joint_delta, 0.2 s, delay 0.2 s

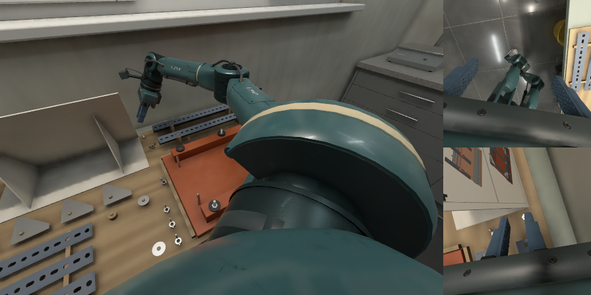R joints 83 50 -82 46 -67 74 -63, 624 -403 115, 29 43 -85, 82 -58 -1, 23. L joints 167 85 -131 125 -64 115 -98, 279 366 289, 1 0 -100, 62 -78 1, 110. Torso joints 418. Base. Head -60 43. Camera 71 -72 481, 37 -63 -68, -87 -50 0

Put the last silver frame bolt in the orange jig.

R492428506382507523417500 B500500500 E501500
